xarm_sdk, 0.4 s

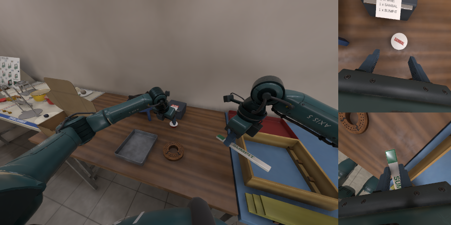R 427 -139 162, 3 11 -99, 76 -65 -5, 21. L 585 129 77, 38 -12 -92, -33 -95 -1, 70. Base. Head 13 37. Camera 114 19 493, 78 18 -60, 22 -98 0
right.set_servo_cartesian([426.9, -139.3, 161.5, -177.0, -5.9, 48.8])
right.set_gripper_position(165)
left.set_servo_cartesian([585.5, 129.5, 77.2, -179.6, -23.4, -19.2])
left.set_gripper_position(539)
base.move(0.0, 0.0, 0.0)
head.move(12.6, 36.7)

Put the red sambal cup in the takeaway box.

right.set_servo_cartesian([427.0, -139.0, 161.4, -176.9, -5.9, 48.8])
right.set_gripper_position(152)
left.set_servo_cartesian([602.2, 114.9, 67.3, -179.6, -23.4, -20.2])
